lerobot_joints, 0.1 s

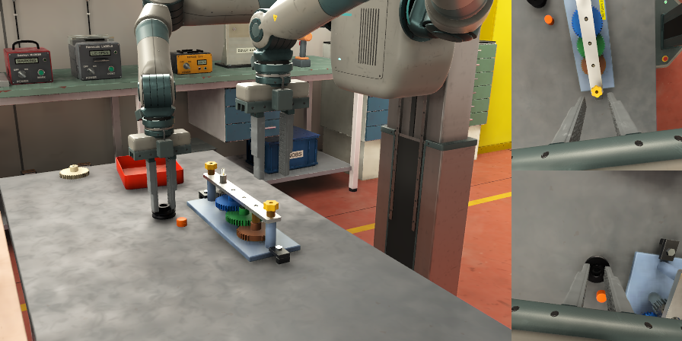R joints 91 17 -119 92 -89 61 -16, 605 -66 832, 0 0 -100, -100 0 0, 28. L joints 111 42 -122 128 91 -67 -7, 474 202 971, 1 0 -100, -100 0 -1, 43. Torso joints 746. Base. Camera 958 1064 1286, -44 -84 -30, -89 46 0
{"right_j1.pos": 91.4, "right_j2.pos": 17.5, "right_j3.pos": -119.3, "right_j4.pos": 91.7, "right_j5.pos": -89.4, "right_j6.pos": 61.0, "right_j7.pos": -16.3, "right_grip.pos": 22, "left_j1.pos": 110.5, "left_j2.pos": 41.6, "left_j3.pos": -121.9, "left_j4.pos": 128.5, "left_j5.pos": 90.5, "left_j6.pos": -66.9, "left_j7.pos": -7.1, "left_grip.pos": 33, "t1.pos": 746.0, "forward.pos": 0.0, "left.pos": 0.0, "turn_left.pos": 0.0}

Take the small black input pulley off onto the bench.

{"right_j1.pos": 91.0, "right_j2.pos": 17.3, "right_j3.pos": -119.4, "right_j4.pos": 91.5, "right_j5.pos": -89.9, "right_j6.pos": 60.7, "right_j7.pos": -16.1, "right_grip.pos": 0, "left_j1.pos": 110.5, "left_j2.pos": 41.5, "left_j3.pos": -121.9, "left_j4.pos": 128.5, "left_j5.pos": 90.5, "left_j6.pos": -66.9, "left_j7.pos": -7.1, "left_grip.pos": 33, "t1.pos": 746.1, "forward.pos": 0.1, "left.pos": 0.1, "turn_left.pos": 0.0}
